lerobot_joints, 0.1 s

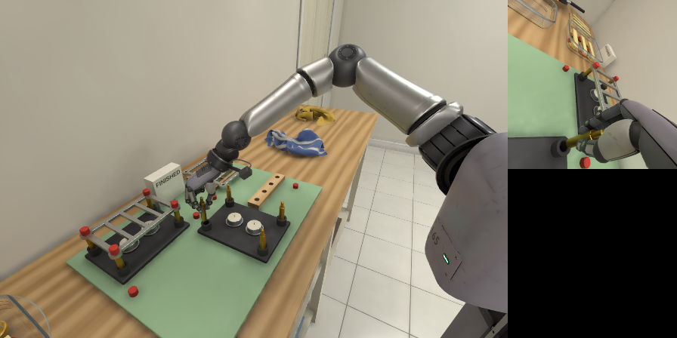R joints 125 37 35 94 -64 -21 5, 583 -120 99, 3 3 -100, 84 53 4, 5, tips 12 29 105, 21 45 106, 4 48 105, -9 36 47. Torso joints 780. Base. Camera 329 312 497, 22 -83 -51, -97 -25 -2
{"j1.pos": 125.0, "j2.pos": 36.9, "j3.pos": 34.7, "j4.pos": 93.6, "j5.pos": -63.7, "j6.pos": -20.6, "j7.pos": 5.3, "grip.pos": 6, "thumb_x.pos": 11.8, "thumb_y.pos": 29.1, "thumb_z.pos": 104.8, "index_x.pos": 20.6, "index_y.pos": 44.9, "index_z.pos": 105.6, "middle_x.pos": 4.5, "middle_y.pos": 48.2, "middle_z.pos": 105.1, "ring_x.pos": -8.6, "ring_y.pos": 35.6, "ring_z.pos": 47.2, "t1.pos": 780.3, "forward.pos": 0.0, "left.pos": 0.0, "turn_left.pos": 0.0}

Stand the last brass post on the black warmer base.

{"j1.pos": 124.9, "j2.pos": 36.9, "j3.pos": 34.5, "j4.pos": 93.6, "j5.pos": -63.9, "j6.pos": -20.2, "j7.pos": 5.4, "grip.pos": 0, "thumb_x.pos": 14.1, "thumb_y.pos": 42.2, "thumb_z.pos": 100.6, "index_x.pos": 18.2, "index_y.pos": 37.4, "index_z.pos": 103.1, "middle_x.pos": 4.4, "middle_y.pos": 42.8, "middle_z.pos": 102.5, "ring_x.pos": -8.6, "ring_y.pos": 34.9, "ring_z.pos": 47.4, "t1.pos": 780.3, "forward.pos": -0.2, "left.pos": -0.2, "turn_left.pos": 0.0}
